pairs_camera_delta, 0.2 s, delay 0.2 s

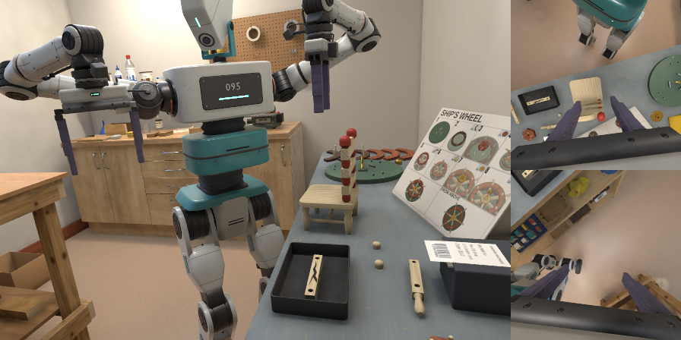R -330 -16 750, 9 96 25, -87 20 -44, 128. L 179 -170 893, 9 96 25, 39 -27 88, 70. Base. Camera 392, -9 -96 -25

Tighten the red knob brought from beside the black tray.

done
